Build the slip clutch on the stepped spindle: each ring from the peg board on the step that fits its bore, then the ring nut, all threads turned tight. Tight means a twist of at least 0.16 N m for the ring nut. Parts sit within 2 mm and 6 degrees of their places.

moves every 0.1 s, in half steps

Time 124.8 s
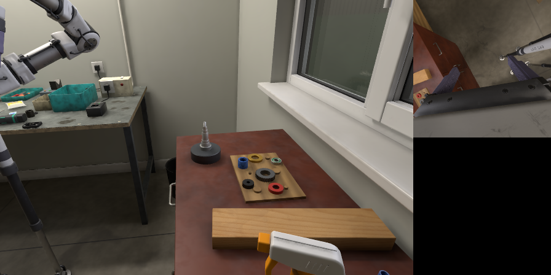C525 R377516378493590456402501519110e389506483

hold
B504500500
B514500500
B528500500
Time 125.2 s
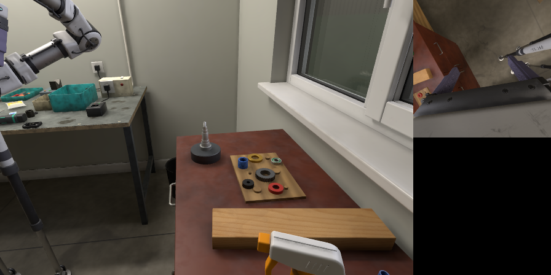C525 R380516379493590456402502519110e392506484

B542500500
B552500500
B559500500
B562500501
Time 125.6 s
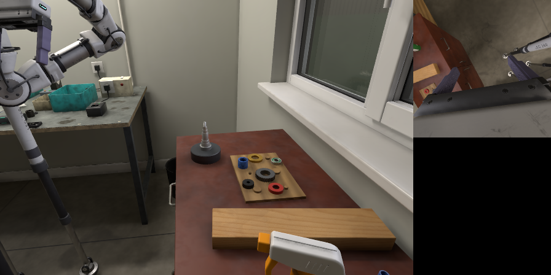C525 R403516381493590456402502519110e412506486

B562500501
B558500500
B551500500
B541500500
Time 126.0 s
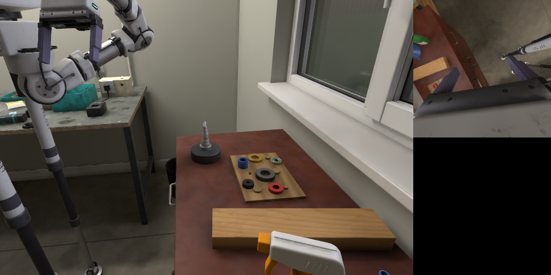C525 R427516385493590456402501519110e437506489

B528500500
B514501500
hold
hold
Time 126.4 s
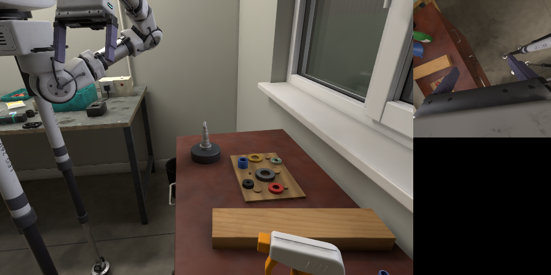C525 R432516386493589456402501519110e445506490

hold
hold
hold
hold
R503502500
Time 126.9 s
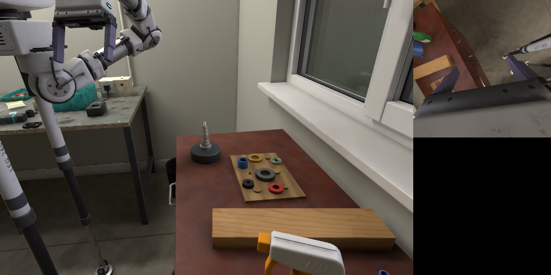C525 R432516385493590456402501519110e445506490

R514508502500496500500
R529518504500492500500
R549532509500486500500
R570544512500480500500
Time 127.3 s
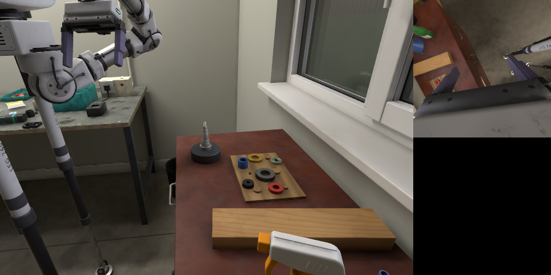C525 R438520386495590456401501513110e444509493

R590554514500472500500
R601562516500464500467
R607566518500458500500
R610566518500456500500
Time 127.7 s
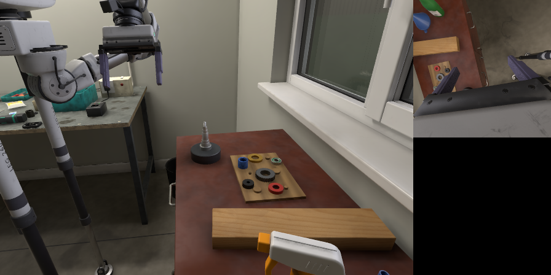C525 R459533390506590456401500488110e441515498

R613566518500454500500
R613566518500450500500
R611568520501448499500
R612568522501448499500
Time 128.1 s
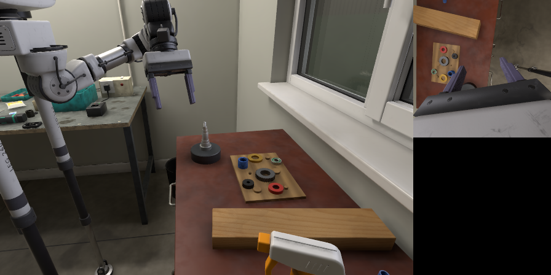C525 R482548394520590461411500455077e440516499

R610568521500450500500
R610568521499450499500e522512482
R607568521500452497500e527512476
R607570521501454499500e531512471
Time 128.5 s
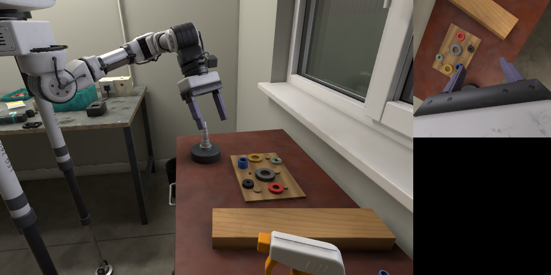C525 R506563399532590470433500426077e444518496

R606572520500456500500e536518466
R603574520500458500500e538528464
R599576519501462499500
R594576518501468499500
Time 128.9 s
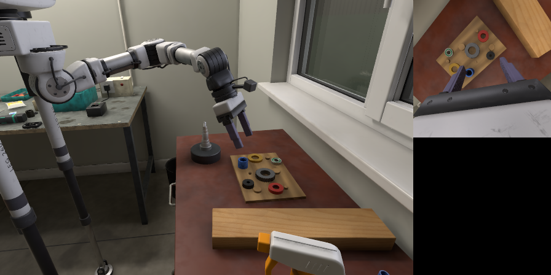C525 R527579404538591482457500409077e452524488

R581570514500480497500
R566562511499490499500
R544546508
R527530503
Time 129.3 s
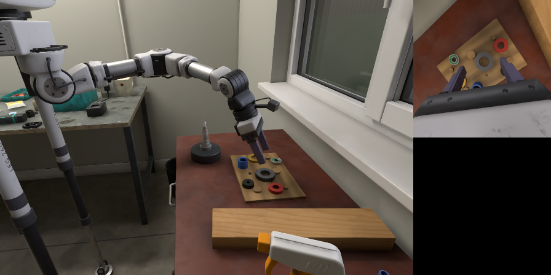C525 R541592407540591485466499406077e458531482

R513514501
R506504500
hold
R500500500
hold
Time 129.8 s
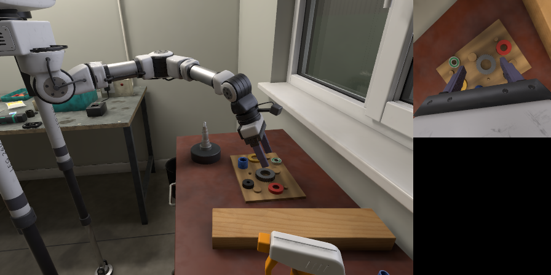C525 R543594407540590485466500406077e458532482

hold
hold
R500510497
R500524494
R498538493
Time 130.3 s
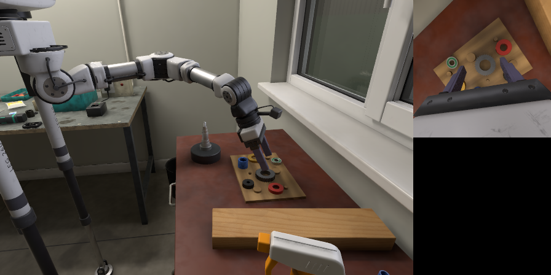C525 R543597406540590485466500406077e458534481

R497546494
R498542496
R500534497
R500526500
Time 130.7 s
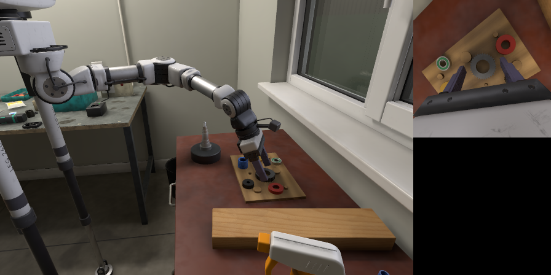C525 R543606405540590485466500406077e459538480

R500520500500500500460
R500512500501500499460
R499504499501500499460
hold
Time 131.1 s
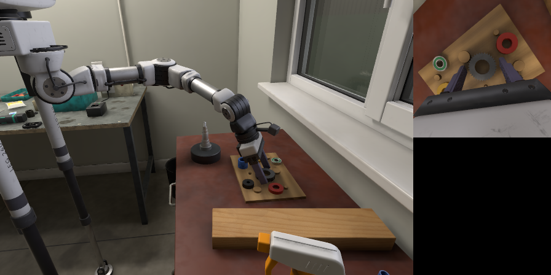C525 R542608405541590486466500406066e459539480

R500500500500500500460
R501500501500500500460
R500500500500500500490
R500500500500500500490
R500500500500500500490
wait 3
R500486500
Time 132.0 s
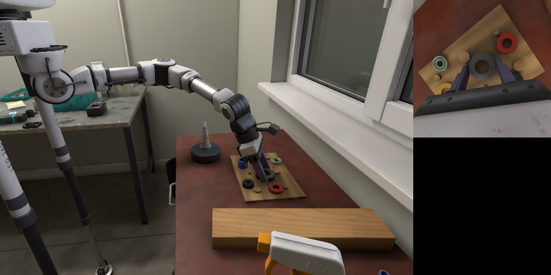C525 R542608405541590486466500406059e459539480

R500468500
R497442503500498500500
R490424508500494500500
R481412515500490500500
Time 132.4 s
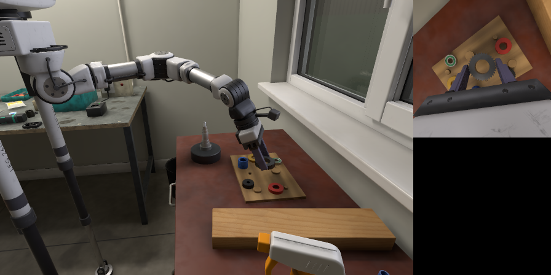C525 R541595406541590487469500405059e458533481

R472410526500486500500
R459416536500484500500
R449426545500482500500
R442434550500480500500
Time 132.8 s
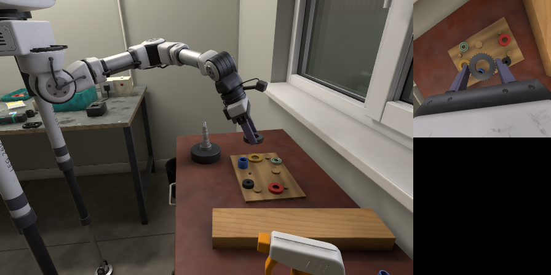C525 R532578414543590492481500402059e452522489

R438442554499478501500
R432450557500478503500
R430454560501480501500
R428462562500480500500
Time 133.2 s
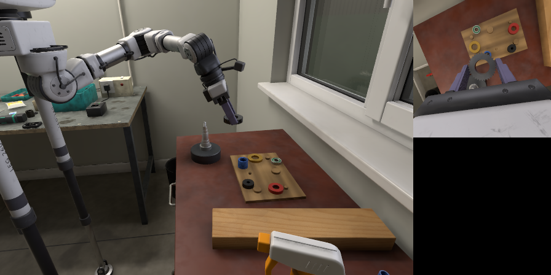C525 R517567426544590499496500400059e440514499

R426474565500482500500
R423486565500484500500
R425496562500486500500
R438510551500490503500
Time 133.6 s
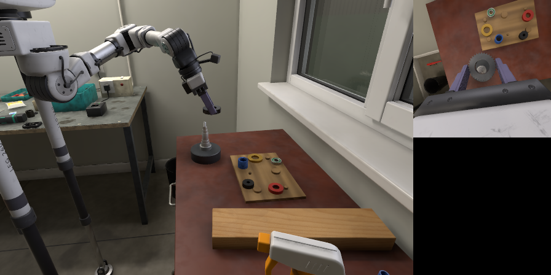C525 R501565439544590503508500400059e424510509

R454522539500496503500
R474526523
R488524511
hold
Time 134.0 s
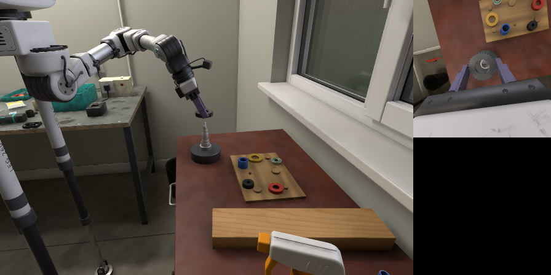C525 R496570444543590504508500400059e417513513

hold
hold
R500500500
hold
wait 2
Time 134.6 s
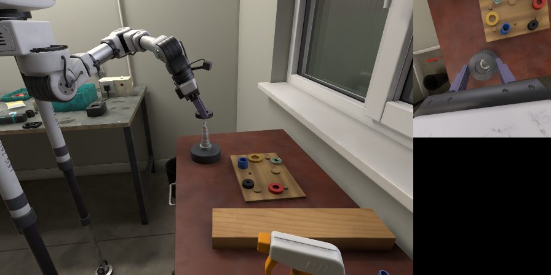C525 R496570444543590504508500400059e416513513

R500510497
R500522497
R501532499
R500540500
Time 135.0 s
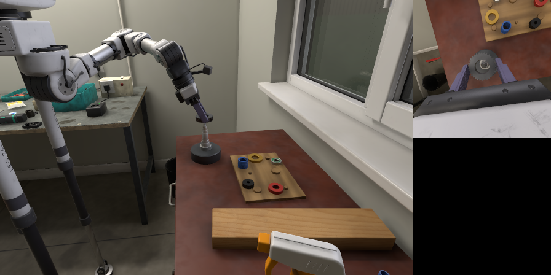C525 R496574443543590504508500400059e418515514

R500548500
R500554500
R500558500
R500556500
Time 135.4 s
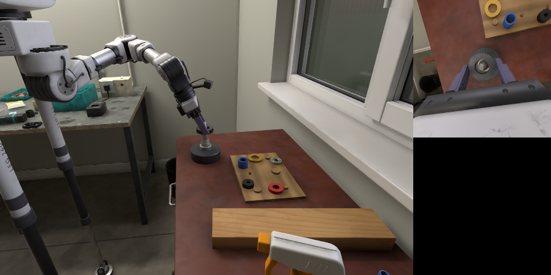C525 R496586443543590504508500400059e419520514

R500546500
R499536499
R499526499
R500522500
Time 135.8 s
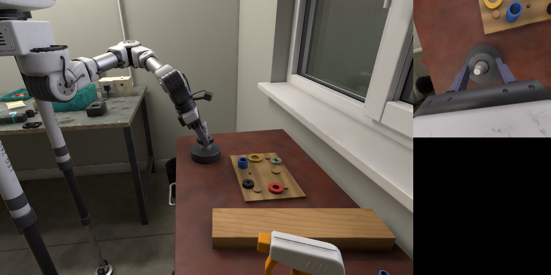C525 R496594443543590504508500400059e421525514

R499520501
R500516500
R500508500
hold
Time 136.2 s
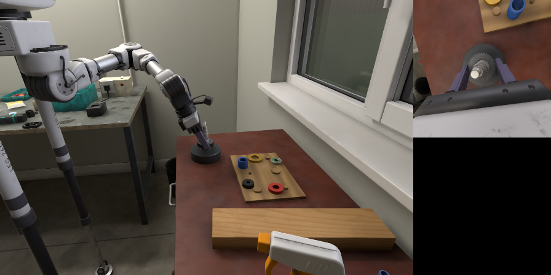C525 R496598443543590503508500400059e421527514

hold
R500500500
hold
hold
hold
R500500500500500500516
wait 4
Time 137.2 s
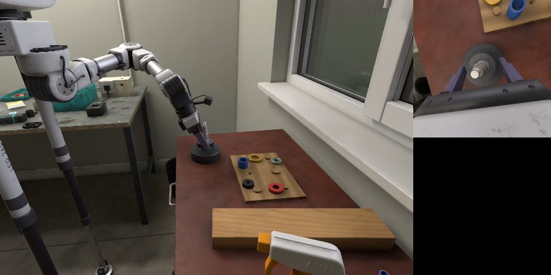C525 R496598443543590503508500400075e421527514

hold
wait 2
R500484500
R497464500
R497438500
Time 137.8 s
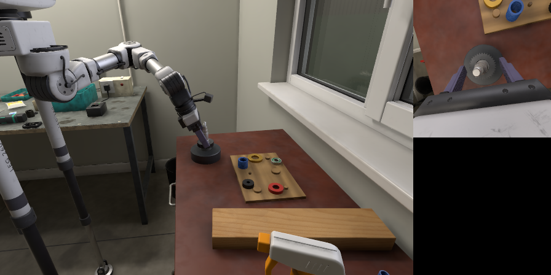C525 R496594443543590504508500400075e421525514

R501418499500500500495
R518410495
R538420491500504500500
R567462482500506500500
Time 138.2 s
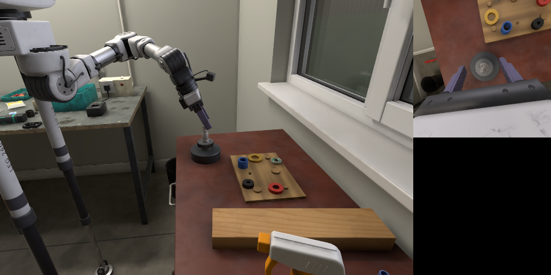C525 R500576442543590503507500400070e421516512

R592506475500506500500
R603530472500506500500
R603538472500506500500
R596548474500506500500
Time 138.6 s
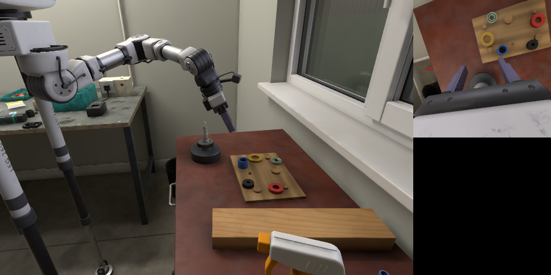C525 R521580437542591501503500400070e436520504

R589558475500506500500
R577568480
R559570486500504497500
R538560491
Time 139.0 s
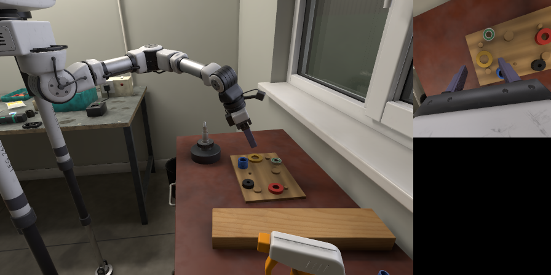C525 R537593433542591500499500400070e448529495

R521542495
R508522497
R503508500
hold
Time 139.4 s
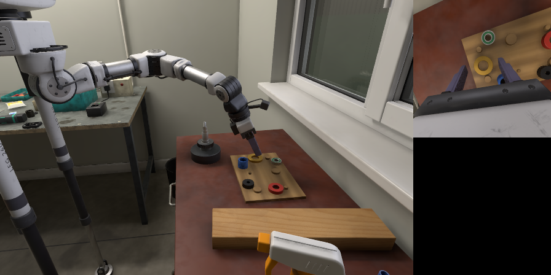C525 R540599432543590500499500400070e449533493

hold
R500512500
R501524501
R501532501
